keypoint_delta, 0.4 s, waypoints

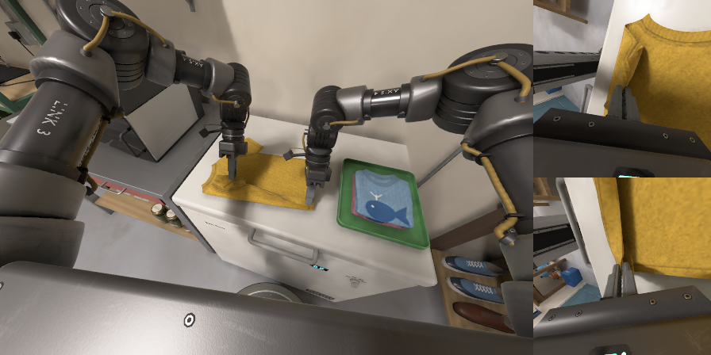R 134 488 290, -7 88 -46, 14 47 87, 4. L -113 460 369, -8 87 -49, 14 50 86, 4. Base. Camera 524, 0 79 62, 100 0 0

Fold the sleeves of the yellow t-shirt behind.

R503515515497485479498494485 L504535525498495489498487483 B500500500
